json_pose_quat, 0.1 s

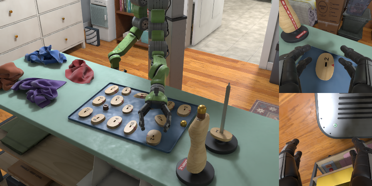R 179 -182 436, 0 0 -100, 0 100 0, 126, tips 18 -74 147, 18 74 147, -18 74 147, -18 -74 147. L 479 791 850, 53 68 -50, 79 -61 0, 73, tips 18 44 147, 18 -44 147, -18 -44 147, -18 44 147. Base. Camera 1034 1639 1627, -43 -74 -52, -86 51 -1
{"right": {"position": [0.179, -0.182, 0.436], "rotation": [0.001, 0.000, -1.000, 0.000], "gripper": 0.126, "thumb": [0.018, -0.074, 0.147], "index": [0.018, 0.074, 0.147], "middle": [-0.018, 0.074, 0.147], "ring": [-0.018, -0.074, 0.147]}, "left": {"position": [0.479, 0.791, 0.850], "rotation": [0.220, -0.778, -0.382, -0.449], "gripper": 0.073, "thumb": [0.018, 0.044, 0.147], "index": [0.018, -0.044, 0.147], "middle": [-0.018, -0.044, 0.147], "ring": [-0.018, 0.044, 0.147]}, "base": [0.000, 0.000, 0.000]}

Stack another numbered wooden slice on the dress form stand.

{"left": {"position": [0.480, 0.791, 0.843], "rotation": [0.219, -0.778, -0.382, -0.449], "gripper": 0.070, "thumb": [0.018, 0.042, 0.147], "index": [0.018, -0.043, 0.147], "middle": [-0.018, -0.042, 0.147], "ring": [-0.018, 0.042, 0.147]}}
